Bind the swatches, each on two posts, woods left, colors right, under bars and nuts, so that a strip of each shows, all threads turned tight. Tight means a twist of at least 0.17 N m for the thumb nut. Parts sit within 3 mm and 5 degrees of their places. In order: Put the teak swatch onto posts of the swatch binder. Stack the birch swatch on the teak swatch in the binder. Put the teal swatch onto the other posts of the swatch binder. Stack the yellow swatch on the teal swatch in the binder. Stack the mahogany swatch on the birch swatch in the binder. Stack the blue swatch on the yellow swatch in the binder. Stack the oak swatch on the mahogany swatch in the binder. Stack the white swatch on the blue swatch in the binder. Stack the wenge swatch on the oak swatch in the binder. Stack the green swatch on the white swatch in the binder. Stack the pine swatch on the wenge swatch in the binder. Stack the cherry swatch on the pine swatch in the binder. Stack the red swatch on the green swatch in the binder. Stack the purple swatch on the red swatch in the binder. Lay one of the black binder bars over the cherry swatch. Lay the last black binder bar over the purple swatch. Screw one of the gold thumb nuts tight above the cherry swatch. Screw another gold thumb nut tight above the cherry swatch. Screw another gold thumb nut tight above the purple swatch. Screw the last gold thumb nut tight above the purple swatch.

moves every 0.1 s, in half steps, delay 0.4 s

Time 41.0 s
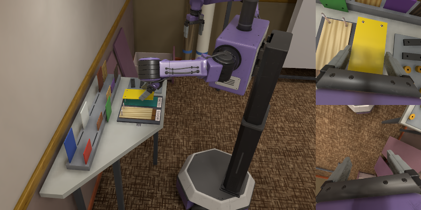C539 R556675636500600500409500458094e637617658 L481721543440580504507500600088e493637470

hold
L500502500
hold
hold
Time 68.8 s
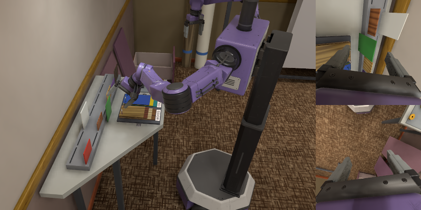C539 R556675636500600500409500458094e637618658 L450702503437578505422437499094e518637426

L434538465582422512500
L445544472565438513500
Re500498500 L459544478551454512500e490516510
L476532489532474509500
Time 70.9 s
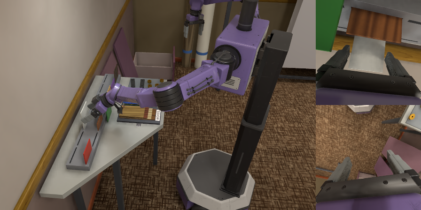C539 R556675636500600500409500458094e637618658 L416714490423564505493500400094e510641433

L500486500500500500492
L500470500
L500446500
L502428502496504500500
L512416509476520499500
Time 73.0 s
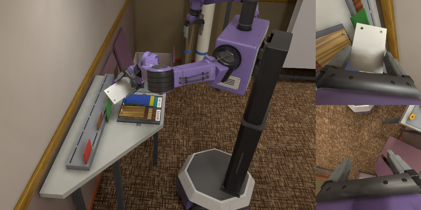C539 R556675636500600500409500458094e637617658 L459701527436577504442448563088e501630446

L519518517480530499500
hold
hold
hold
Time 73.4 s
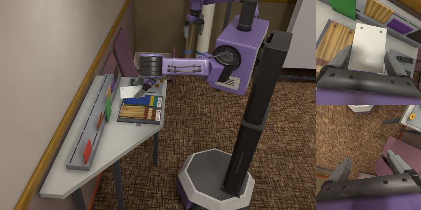C539 R556675636500600500409500458094e637618658 L473715541440580504494491599088e494630467

L500500500500500500500
hold
L498504498500500502500
L498506498
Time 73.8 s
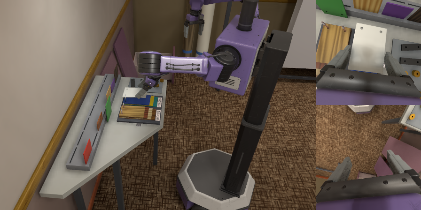C539 R556675636500600500409500458094e637618658 L476718543441581505507500600088e493630470

L498512498
L500516500
L500524500
L500530500
L500534500
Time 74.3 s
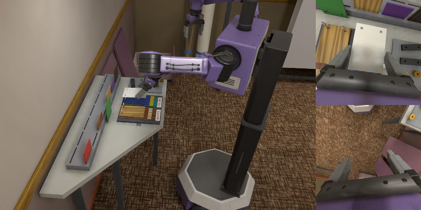C539 R556675636500600500409500458094e637618658 L476718543441581505507500600088e493631470

L500534500
L502532500
L500526500
hold
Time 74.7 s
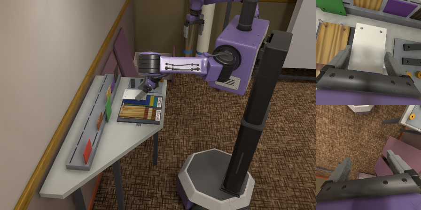C539 R556675636500600500409500458094e637618658 L476722543441580504507500600088e493632472

hold
hold
hold
L502500500500500500510
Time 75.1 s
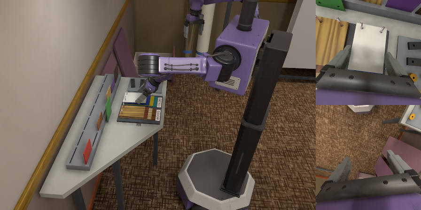C539 R556675636500600500409500458094e637618658 L476727543441580504507500600088e493635474

hold
hold
L500500500
L500494500
L500482500e501494488
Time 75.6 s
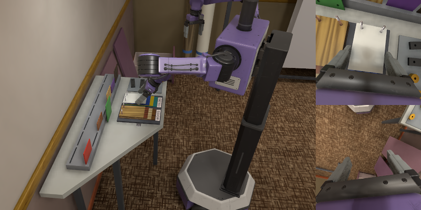C539 R556675636500600500409500458094e637618658 L475728543441580505507500600092e493635474

L496470504506492500500e501490486
L491462512516478501500e501492488
L485460523532458501500
L478458535548438502500
L472460549564420501500
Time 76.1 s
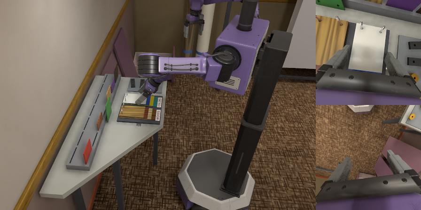C539 R556675636500600500409500458094e637618658 L476727543441580505507500600094e493635474

L465462558576408501500e497514528
Re498500500 L461466568584398502500e498524540
L459470574592394504500e498530548
Re502508500 L456474580596392504500e500532554
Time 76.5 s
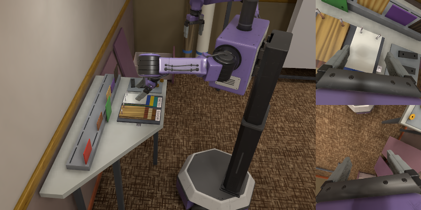C539 R556675636500600500409500458094e637618658 L474721546439579505487485598094e493634473

L454474584600392504500e503536560
L452476584602394503500e505534558
L454480584604396503500e509536562
L454482580606398503500e511538561
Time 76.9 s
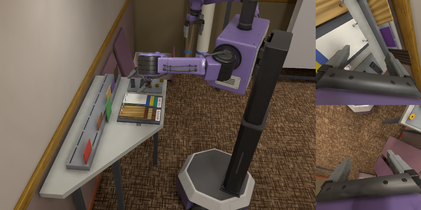C539 R556675636500600500409500458094e637617659 L467715557435576505441446560094e492637480

L456484578606400503500e515538561
L461486572604404503500e519542559
L465486566600412504500
L469490557590424504500
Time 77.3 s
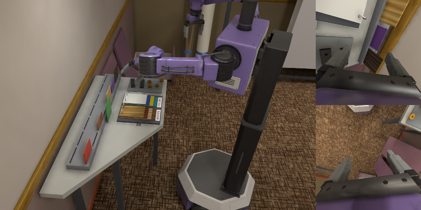C539 R556675636500600500409500458094e637618659 L459711571430571505429432479094e493643490

L474492545576438503500
L483496531556456503500
L489496518532476501500
hold
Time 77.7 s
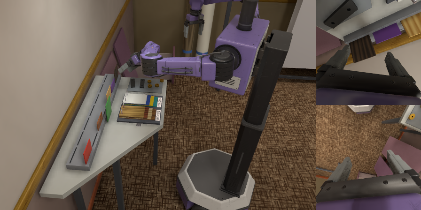C539 R556674636500600500409500458094e637617659 L452708584426567504463465414094e496649500

hold
L500500500
hold
L498502500
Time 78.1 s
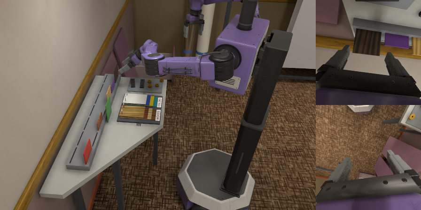C539 R556675636500600500409500458094e637617659 L449708590423564505492499400094e498652506

L488510501
L476520503
L468528505e507514514
L464532506e509516514
L468528505e509516514
